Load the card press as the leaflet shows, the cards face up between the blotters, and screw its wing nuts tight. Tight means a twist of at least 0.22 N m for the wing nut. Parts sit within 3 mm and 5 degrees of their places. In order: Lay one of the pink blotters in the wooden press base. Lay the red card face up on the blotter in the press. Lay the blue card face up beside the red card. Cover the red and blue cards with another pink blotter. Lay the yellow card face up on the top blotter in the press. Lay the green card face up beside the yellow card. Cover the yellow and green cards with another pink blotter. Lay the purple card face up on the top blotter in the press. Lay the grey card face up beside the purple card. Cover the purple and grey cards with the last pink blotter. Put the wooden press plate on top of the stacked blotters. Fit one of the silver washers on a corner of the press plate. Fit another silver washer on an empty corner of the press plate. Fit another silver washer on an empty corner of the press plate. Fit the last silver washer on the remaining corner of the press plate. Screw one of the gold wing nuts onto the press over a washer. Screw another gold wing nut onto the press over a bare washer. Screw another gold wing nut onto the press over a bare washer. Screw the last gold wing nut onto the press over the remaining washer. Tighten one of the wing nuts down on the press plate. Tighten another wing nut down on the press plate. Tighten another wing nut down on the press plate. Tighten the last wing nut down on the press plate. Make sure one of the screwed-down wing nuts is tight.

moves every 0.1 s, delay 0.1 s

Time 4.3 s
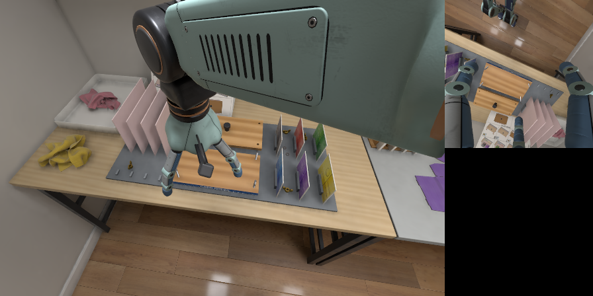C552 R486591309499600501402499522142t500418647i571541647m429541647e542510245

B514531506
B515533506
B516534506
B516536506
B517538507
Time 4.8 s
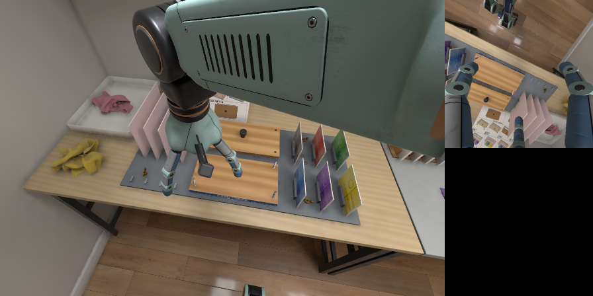C552 R486591309499600501402499522142t500418647i571541647m429541647e540511246

B517538507
B517538507
B517537506
B516535506
B515533506
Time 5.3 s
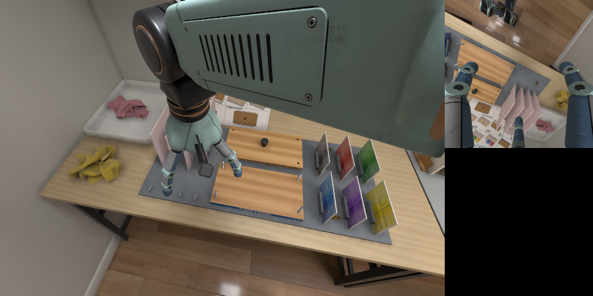C552 R486591309499600501402499522142t500418647i571541647m429541647e541510246

B514530505
B513527505
B511524504
B509520504
B507516503
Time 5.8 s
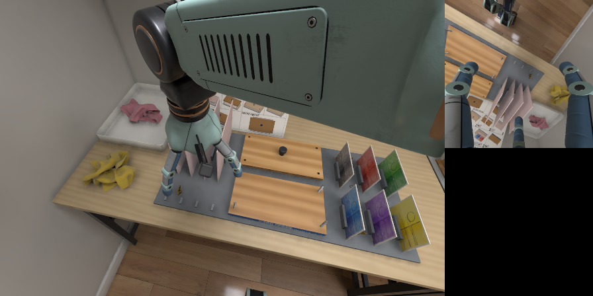C552 R486591309500600500402499522142t500418647i571541647m429541647e541510245

B505512502
B503507501
hold
hold
hold
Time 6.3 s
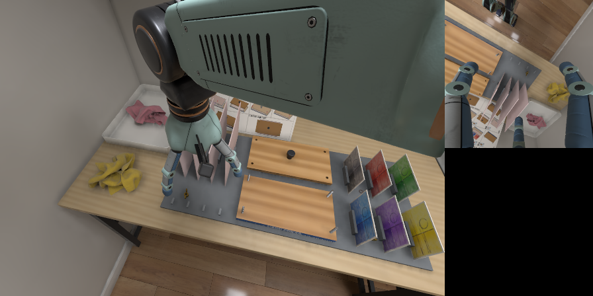C552 R486591309500600500402499522142t500418647i571541647m429541647e542510244

hold
hold
R501502505500507500500t500507500i494497500m506497500
R504505510500515500500t500512500i490494500m510494500
R506509518500526500500t500511500i490494500m510494500
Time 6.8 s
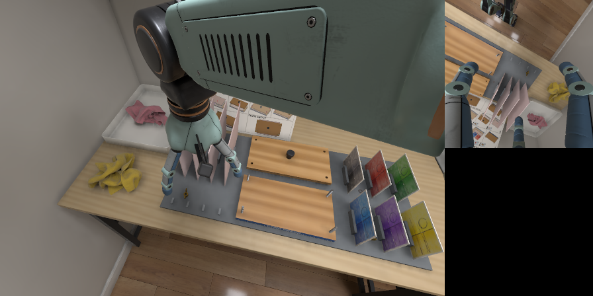C552 R486592310499600501404499529139t500422647i567539647m433539647e541511246

R507512524500536500500t500509499i491495499m509495499
R509515529500542500500t500506500i491495500m509495500
R510515530501544500500t500505500i490495500m510495500
R510515530501546500500t500505500i490494500m510494500
R510515530500546500500t500507500i490494500m510494500
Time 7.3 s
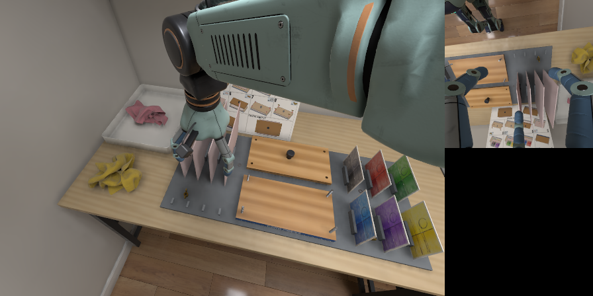C552 R491599324500600500448500585107t500436647i552530647m448530647e538515256

R510515530500545500500t500508500i490494500m510494500
R510516531501545499500t500508500i490494500m510494500
R510516531501546499500t500508500i490494500m510494500
R510515530501545500500t500508500i490494500m510494500
R510515530501545500500t500509500i489494500m511494500
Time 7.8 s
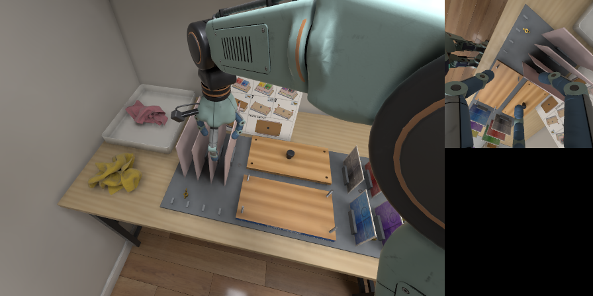C552 R496607341500600500531500595076t500448647i537521647m463521647e534522269

R510516530501545500500t500511500i489494500m511494500
R510516530501546500500t500512500i490494500m510494500
R510515530501545500500t500512500i495497500m505497500
R510516531501545500500t500512500i496498500m504498500
R510517532501545500500t500509500i499499500m501499500
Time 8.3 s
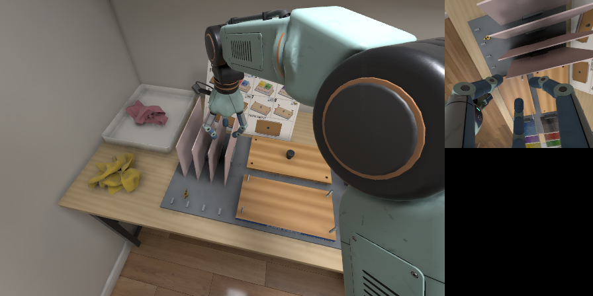C552 R500614356500600500589500547046t500463647i524514647m476514647e533529279

R511518534501541500500t500506498i489494496m511494496
R511518535501534500500t500505500i499499500m501499500
R509515529501522500500t500508497i491495496m509495496
R506510520501510500500t500515495i485491492m515491492
R503505510500504500500t500500501i504502501m496502501
